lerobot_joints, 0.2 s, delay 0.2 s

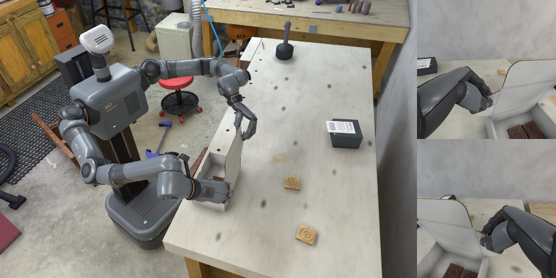R joints 71 34 -25 59 84 -73 23, 750 -85 184, -21 64 -74, 95 30 -2, 0, tips 17 37 123, 24 53 124, 6 53 124, -13 53 121. L joints 56 67 -34 92 -105 56 -112, 671 151 184, 21 -64 -74, -94 -33 2, 0, tips 17 -38 123, 24 -53 125, 6 -54 124, -13 -52 122. Torso joints 572. Base. Camera 1124 -550 984, -48 53 -70, 78 62 -6
{"right_j1.pos": 71.0, "right_j2.pos": 34.0, "right_j3.pos": -25.1, "right_j4.pos": 58.7, "right_j5.pos": 84.0, "right_j6.pos": -72.6, "right_j7.pos": 23.3, "right_grip.pos": 0, "right_thumb_x.pos": 17.0, "right_thumb_y.pos": 37.4, "right_thumb_z.pos": 122.9, "right_index_x.pos": 24.0, "right_index_y.pos": 52.7, "right_index_z.pos": 124.4, "right_middle_x.pos": 5.6, "right_middle_y.pos": 53.1, "right_middle_z.pos": 124.3, "right_ring_x.pos": -13.1, "right_ring_y.pos": 52.5, "right_ring_z.pos": 120.9, "left_j1.pos": 55.9, "left_j2.pos": 67.4, "left_j3.pos": -34.1, "left_j4.pos": 91.7, "left_j5.pos": -105.1, "left_j6.pos": 56.2, "left_j7.pos": -112.4, "left_grip.pos": 0, "left_thumb_x.pos": 16.8, "left_thumb_y.pos": -37.7, "left_thumb_z.pos": 123.4, "left_index_x.pos": 24.0, "left_index_y.pos": -52.9, "left_index_z.pos": 124.7, "left_middle_x.pos": 5.6, "left_middle_y.pos": -53.5, "left_middle_z.pos": 123.8, "left_ring_x.pos": -13.0, "left_ring_y.pos": -52.1, "left_ring_z.pos": 121.6, "t1.pos": 572.4, "forward.pos": 0.0, "left.pos": 0.0, "turn_left.pos": 0.0}

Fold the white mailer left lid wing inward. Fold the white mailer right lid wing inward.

{"right_j1.pos": 62.5, "right_j2.pos": 39.4, "right_j3.pos": -28.0, "right_j4.pos": 79.2, "right_j5.pos": 70.0, "right_j6.pos": -66.8, "right_j7.pos": 50.2, "right_grip.pos": 0, "right_thumb_x.pos": 17.9, "right_thumb_y.pos": 46.1, "right_thumb_z.pos": 120.2, "right_index_x.pos": 24.0, "right_index_y.pos": 47.1, "right_index_z.pos": 122.4, "right_middle_x.pos": 5.6, "right_middle_y.pos": 50.8, "right_middle_z.pos": 123.3, "right_ring_x.pos": -12.5, "right_ring_y.pos": 51.6, "right_ring_z.pos": 120.4, "left_j1.pos": 60.7, "left_j2.pos": 68.0, "left_j3.pos": -37.3, "left_j4.pos": 99.2, "left_j5.pos": -120.1, "left_j6.pos": 65.9, "left_j7.pos": -86.8, "left_grip.pos": 0, "left_thumb_x.pos": 17.8, "left_thumb_y.pos": -47.5, "left_thumb_z.pos": 119.8, "left_index_x.pos": 23.0, "left_index_y.pos": -47.2, "left_index_z.pos": 122.5, "left_middle_x.pos": 5.6, "left_middle_y.pos": -51.9, "left_middle_z.pos": 123.1, "left_ring_x.pos": -13.1, "left_ring_y.pos": -49.9, "left_ring_z.pos": 120.8, "t1.pos": 572.4, "forward.pos": 0.1, "left.pos": 0.0, "turn_left.pos": 0.0}
